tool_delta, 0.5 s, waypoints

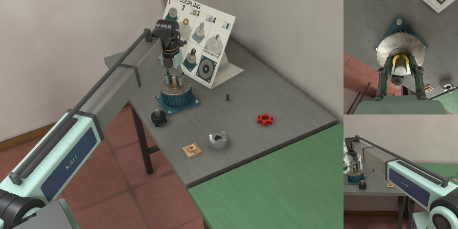R -98 873 1317, 0 100 0, 93 0 -37, 40. Base. Camera 975, -8 62 78, 99 13 0

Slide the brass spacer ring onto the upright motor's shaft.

R500500501500500501514
